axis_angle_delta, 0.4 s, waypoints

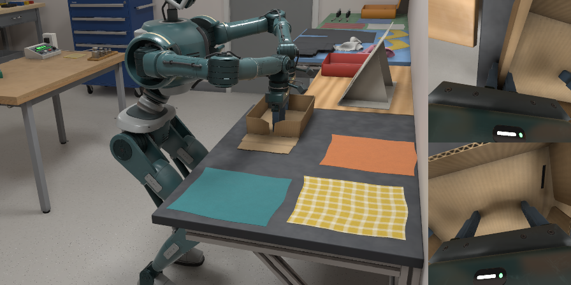R 432 -48 795, 1 0 -100, 4 -100 0, 89. L 411 144 799, 1 2 -100, 2 -100 -2, 10. Base. Camera 809 -1572 1358, -35 86 -37, 93 36 -4

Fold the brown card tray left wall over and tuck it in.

right position: 0.0 0.0 -0.2; rotation: -0.26 0.95 0.15 0.3; gripper: 9.0
left position: -0.1 0.0 -1.3; rotation: 0.92 0.37 -0.06 1.8; gripper: 0.7
base: 0.0 0.0 0.0
